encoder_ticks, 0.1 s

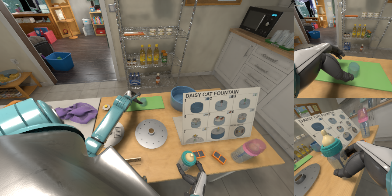R joints -23 -3 -25 103 -21 -10 81, 348 17 56, 41 80 -44, 89 -45 -1, 50, tips 15 12 124, 21 77 125, 4 78 125. L joints -1 13 18 105 -6 -52 78, 481 449 97, 64 -17 -75, -29 -96 -3, 70, tips 15 -5 125, 24 -89 125, 6 -89 125. Torso joints 368. Base. Head 40 45. Camera 110 52 646, 54 45 -71, 64 -76 0
1784,2017,1761,3222,1813,1939,2968,50,15,12,124,21,77,125,4,78,125,2037,2192,2248,3248,1985,1452,2937,70,15,-5,125,24,-89,125,6,-89,125,368,0,0,2048,2505,2562

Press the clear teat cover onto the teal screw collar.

1785,2017,1761,3220,1814,1941,2969,35,17,50,114,19,55,120,5,65,123,2047,2190,2245,3246,1959,1418,2978,70,15,-4,125,24,-89,125,6,-90,125,368,0,0,2048,2504,2562
